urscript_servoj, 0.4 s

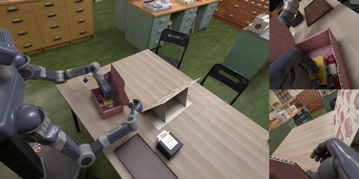R joints 33 43 -36 66 81 -58 14, 643 -123 119, 2 90 -43, 100 -2 0, 31, tips 15 24 125, 21 69 125, 4 69 126, -12 70 122, -27 72 109. L joints 23 48 -50 85 60 -85 -34, 511 40 69, 0 0 -100, -32 95 0, 16, tips 15 -32 124, 21 -62 125, 4 -62 125, -12 -63 122, -28 -65 109. Torso joints 467. Base. Camera 197 -702 992, 43 55 -71, 85 -52 11
servoj([0.5767, 0.7426, -0.6255, 1.1601, 1.4107, -1.0062, 0.2358]) # right
rq_move(174) # right
set_thumb([0.015, 0.024, 0.125]) # right
set_index([0.021, 0.069, 0.125]) # right
set_middle([0.004, 0.069, 0.126]) # right
set_ring([-0.012, 0.070, 0.122]) # right
set_little([-0.027, 0.072, 0.109]) # right
servoj([0.4046, 0.8416, -0.8648, 1.4796, 1.0538, -1.4765, -0.5969]) # left
rq_move(214) # left
set_thumb([0.015, -0.032, 0.124]) # left
set_index([0.021, -0.062, 0.125]) # left
set_middle([0.004, -0.062, 0.125]) # left
set_ring([-0.012, -0.063, 0.122]) # left
set_little([-0.028, -0.065, 0.109]) # left
set_torso([0.467])
set_base([0.000, 0.000, 0.0000])

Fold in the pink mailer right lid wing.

servoj([0.5715, 0.7441, -0.6255, 1.1540, 1.4096, -0.9987, 0.2348]) # right
rq_move(173) # right
servoj([0.4105, 0.8197, -0.8703, 1.4706, 1.0430, -1.4568, -0.6151]) # left
rq_move(213) # left
set_thumb([0.015, -0.031, 0.124]) # left
set_index([0.020, -0.062, 0.125]) # left
